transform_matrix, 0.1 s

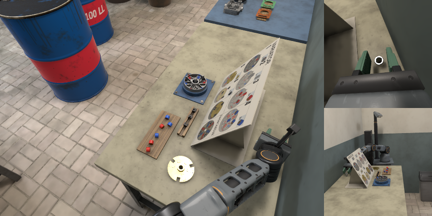R -344 -682 49, -21 -87 -44, -97 24 0, 41. Base. Camera -137 -211 706, 28 -54 -79, -92 -39 -5
matrix: -0.104 -0.971 -0.214 -0.344 -0.430 0.238 -0.871 -0.682 0.897 0.002 -0.442 0.049; gripper: 0.041
base: 0.000 0.000 0.000

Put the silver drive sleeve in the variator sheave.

matrix: -0.106 -0.970 -0.220 -0.343 -0.429 0.245 -0.870 -0.682 0.897 0.002 -0.442 0.049; gripper: 0.001
base: 0.000 0.000 -0.001
